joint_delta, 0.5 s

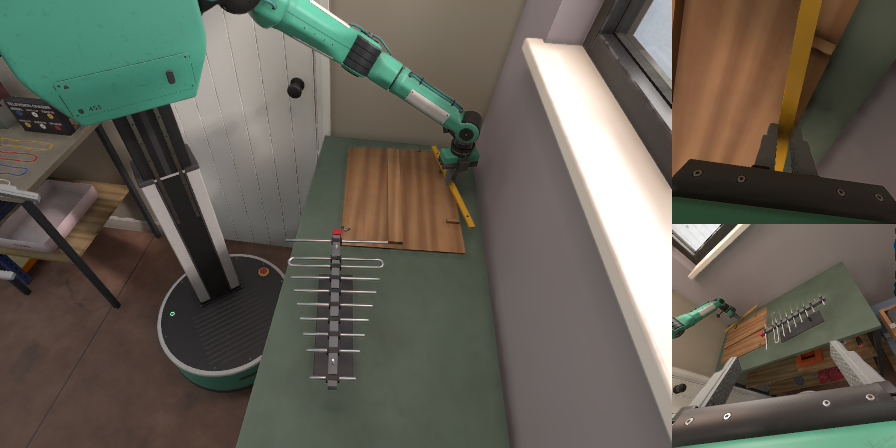R joints -16 37 23 142 -86 78 -10, 364 -233 471, 33 82 -47, 74 -53 -41, 110. L joints -7 54 6 51 62 -66 -60, 321 794 68, 0 1 -100, 40 92 1, 16. Torso joints 929. Base. Camera 911 -9 908, -56 34 -76, 51 86 1

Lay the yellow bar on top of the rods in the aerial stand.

R501500498499499500501500 L348557591761522411674485 B500500500
